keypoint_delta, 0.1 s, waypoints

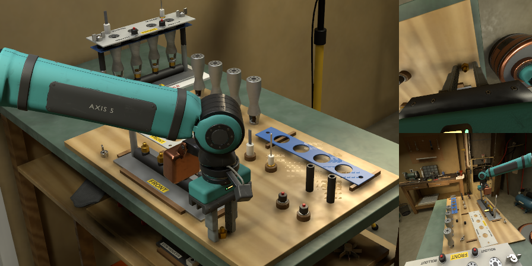R 7 727 941, 0 100 0, -77 0 -64, 32. Camera 1608, -2 48 87, 100 5 0

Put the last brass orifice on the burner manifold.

R501500500484500487515500513
